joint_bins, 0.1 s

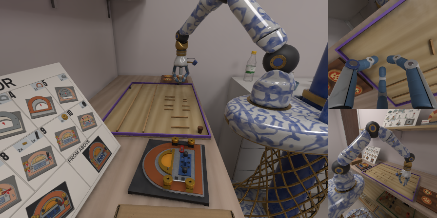R joints 36 38 -14 93 11 51 -83, 409 -359 66, -1 0 -100, 87 48 -1, 24, tips 0 -20 147, 18 10 146, -17 10 147. Torso joints 550. Base. Camera 451 669 348, 5 -90 -42, -100 -6 1

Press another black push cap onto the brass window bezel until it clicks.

136 139 129 108 128 137 123 42 128 128 128 128 128 128 128 128 128 128 128 128 128
